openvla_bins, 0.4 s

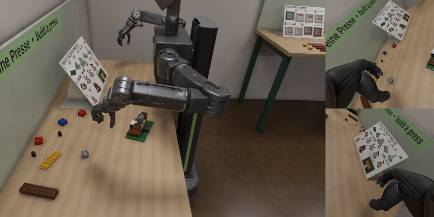R -259 -442 1573, -8 82 56, -79 30 -54, 40, tips 13 13 105, 20 65 105, 5 65 105, -9 34 55, -18 33 50. L -210 52 850, -8 82 56, 85 35 -40, 40, tips 13 -13 104, 20 -65 105, 5 -65 105, -8 -34 55, -18 -33 50. Base. Camera 737, 8 -83 -56

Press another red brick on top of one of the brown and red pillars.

128 128 128 128 128 128 126 128 128 128 128 128 128 128 128 128 128 128 128 128 128 128 74 120 137 115 149 143 139 128 130 128 128 126 128 128 127 128 128 128 128 128 128 128 128 128 128
